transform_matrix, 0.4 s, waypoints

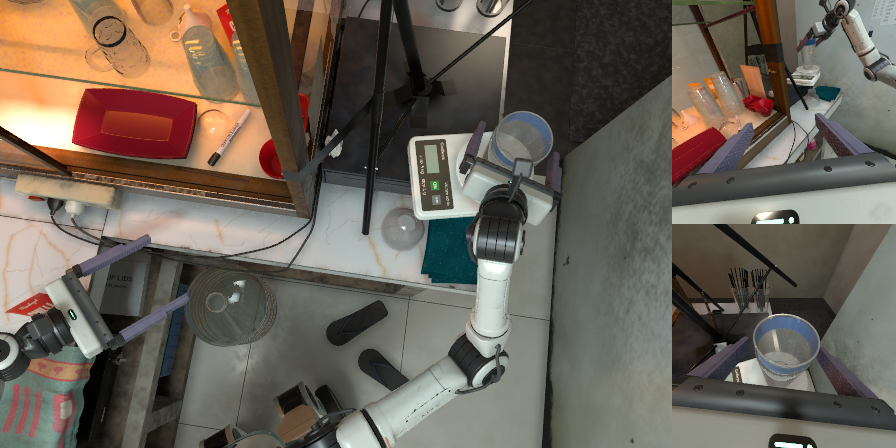R 345 -788 276, 48 -68 -56, -82 -57 0, 126. L 464 -146 251, 9 -93 -36, -100 -9 0, 114. Camera 225 -353 1136, 18 -10 -98, -50 -87 0
right matrix: 0.323 -0.818 0.476 0.345 -0.461 -0.575 -0.676 -0.788 0.827 -0.001 -0.563 0.276; gripper: 0.126
left matrix: 0.036 -0.995 0.088 0.464 -0.362 -0.095 -0.927 -0.146 0.931 0.002 -0.364 0.251; gripper: 0.114

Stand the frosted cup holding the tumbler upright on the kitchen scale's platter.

right matrix: 0.323 -0.818 0.476 0.324 -0.461 -0.575 -0.676 -0.759 0.827 -0.001 -0.562 0.305
left matrix: 0.036 -0.995 0.088 0.464 -0.361 -0.095 -0.928 -0.146 0.932 0.002 -0.363 0.251
